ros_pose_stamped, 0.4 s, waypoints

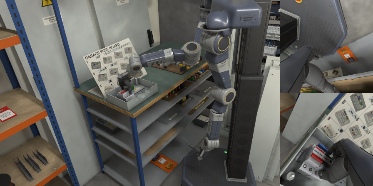R 570 59 933, -5 -8 -100, 86 -52 -1, 26, tips 15 18 124, 15 74 125, 6 45 63, -10 43 56, -22 42 51. L 171 93 513, 72 -58 -38, 49 6 87, 96, tips 15 12 123, 21 -106 124, 4 -106 125, -13 -107 122, -28 -104 102. Base. Camera 162 1231 1616, 23 -84 -50, -97 -21 -10
right_pose: {position: {x: 0.5705, y: 0.0587, z: 0.9327}, orientation: {x: 0.870, y: 0.491, z: -0.042, w: 0.021}}
right_gripper: {position: 0.0261}
right_thumb: {thumb_x: 0.0146, thumb_y: 0.0183, thumb_z: 0.1243}
right_index: {index_x: 0.0146, index_y: 0.0740, index_z: 0.1255}
right_middle: {middle_x: 0.0064, middle_y: 0.0448, middle_z: 0.0626}
right_ring: {ring_x: -0.0099, ring_y: 0.0431, ring_z: 0.0559}
right_little: {little_x: -0.0217, little_y: 0.0415, little_z: 0.0511}
left_pose: {position: {x: 0.1709, y: 0.0926, z: 0.5125}, orientation: {x: 0.671, y: 0.488, z: 0.148, w: 0.539}}
left_gripper: {position: 0.0960}
left_thumb: {thumb_x: 0.0151, thumb_y: 0.0120, thumb_z: 0.1231}
left_index: {index_x: 0.0211, index_y: -0.1057, index_z: 0.1242}
left_middle: {middle_x: 0.0040, middle_y: -0.1062, middle_z: 0.1253}
left_ring: {ring_x: -0.0125, ring_y: -0.1069, ring_z: 0.1216}
left_little: {little_x: -0.0281, little_y: -0.1044, little_z: 0.1022}
base: {forward: 0.0000, left: 0.0000, turn_left: 0.000}

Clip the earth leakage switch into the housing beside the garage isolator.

right_pose: {position: {x: 0.5698, y: 0.0584, z: 0.9489}, orientation: {x: 0.870, y: 0.491, z: -0.042, w: 0.020}}
right_gripper: {position: 0.0335}
right_thumb: {thumb_x: 0.0146, thumb_y: 0.0128, thumb_z: 0.1244}
right_index: {index_x: 0.0146, index_y: 0.0795, index_z: 0.1256}
right_middle: {middle_x: 0.0064, middle_y: 0.0447, middle_z: 0.0631}
right_ring: {ring_x: -0.0100, ring_y: 0.0425, ring_z: 0.0561}
right_little: {little_x: -0.0214, little_y: 0.0415, little_z: 0.0511}
left_pose: {position: {x: 0.1707, y: 0.0927, z: 0.5124}, orientation: {x: 0.671, y: 0.488, z: 0.149, w: 0.538}}
